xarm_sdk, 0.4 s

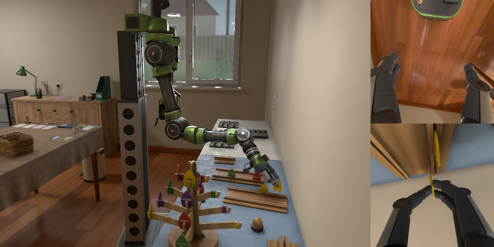R 609 -481 861, 65 -15 -75, 28 96 5, 0, tips 0 -6 144, 12 7 146, -12 7 147. L 17 422 887, 0 0 -100, -100 0 0, 126, tips 0 75 145, 12 -74 147, -12 -74 147. Base. Camera 273 -1616 1404, -5 97 -24, 100 5 0
right.set_servo_cartesian([608.7, -480.7, 861.3, 176.5, 41.6, 161.2])
right.set_gripper_position(0)
right.move_thumb(0.0, -6.2, 143.8)
right.move_index(11.5, 7.2, 146.1)
right.move_middle(-11.5, 6.6, 146.5)
left.set_servo_cartesian([16.7, 422.0, 886.8, 179.9, 0.0, -90.0])
left.set_gripper_position(850)
left.move_thumb(0.0, 75.2, 145.4)
left.move_index(11.5, -74.1, 146.5)
left.move_middle(-11.5, -74.1, 146.5)
base.move(0.0, 0.0, 0.0)

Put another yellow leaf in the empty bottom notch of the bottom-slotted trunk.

right.set_servo_cartesian([561.4, -542.9, 903.0, 176.7, 42.0, 144.4])
right.move_thumb(0.0, 23.0, 123.3)
right.move_index(11.5, -18.7, 131.3)
right.move_middle(-11.5, -20.2, 130.8)
left.set_servo_cartesian([16.9, 421.8, 886.9, 179.9, 0.0, -90.0])
